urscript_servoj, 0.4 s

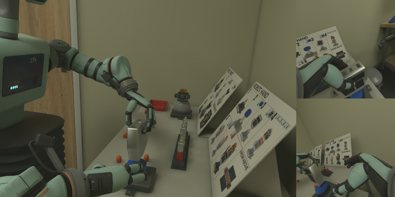R joints 33 53 -4 81 137 -70 25, 571 -281 152, -11 92 -38, 98 16 8, 63, tips 12 1 104, 18 77 105, 3 77 105. L joints 77 22 -50 95 65 -93 115, 557 -99 162, 0 -47 -88, -100 -2 1, 26, tips 14 -17 104, 20 -55 106, 3 -56 104. Torso joints 189. Base. Camera 707 -669 411, -21 94 -26, 97 22 4
servoj([0.5775, 0.9259, -0.0728, 1.4127, 2.3952, -1.2190, 0.4301]) # right
rq_move(55) # right
set_thumb([0.012, 0.001, 0.104]) # right
set_index([0.018, 0.077, 0.105]) # right
set_middle([0.003, 0.077, 0.105]) # right
servoj([1.3475, 0.3912, -0.8718, 1.6621, 1.1314, -1.6286, 2.0050]) # left
rq_move(174) # left
set_thumb([0.014, -0.017, 0.104]) # left
set_index([0.020, -0.055, 0.106]) # left
set_middle([0.003, -0.056, 0.104]) # left
set_torso([0.189])
set_base([0.000, 0.000, 0.0000])

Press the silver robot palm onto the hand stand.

servoj([0.5780, 0.9253, -0.0732, 1.4118, 2.3949, -1.2191, 0.4296]) # right
rq_move(53) # right
set_thumb([0.013, 0.001, 0.104]) # right
servoj([1.3459, 0.3839, -0.8818, 1.6513, 1.1256, -1.6358, 2.0089]) # left
rq_move(221) # left
set_thumb([0.018, -0.048, 0.093]) # left
set_index([0.017, -0.033, 0.096]) # left
set_middle([0.004, -0.049, 0.101]) # left
set_base([0.000, 0.000, 0.0001])
